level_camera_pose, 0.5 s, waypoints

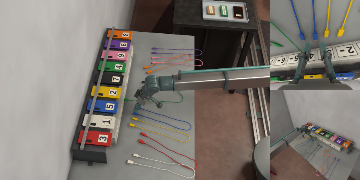R 11 1371 1090, -32 94 13, -38 0 -93, 25. Base. Camera 1434, 0 75 66, 100 0 0
R503843523468594513462500407025 B500500500

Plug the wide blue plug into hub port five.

R502854522468594513462500408025
